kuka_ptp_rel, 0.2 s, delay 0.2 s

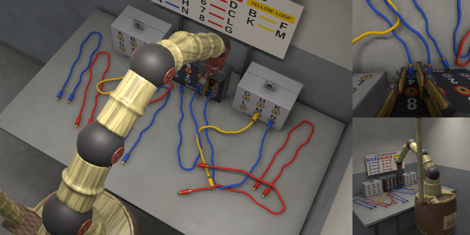R joints 6 45 10 77 1 49 -9, 735 -75 95, -1 1 -100, -3 100 1, 26. Torso joints 257. Base. Camera -112 -385 1450, 44 23 -87, 50 -86 2

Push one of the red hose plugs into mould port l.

PTP_REL {A1 0.66, A2 -6.50, A3 2.08, A4 7.32, A5 0.03, A6 -2.84, A7 -1.68}
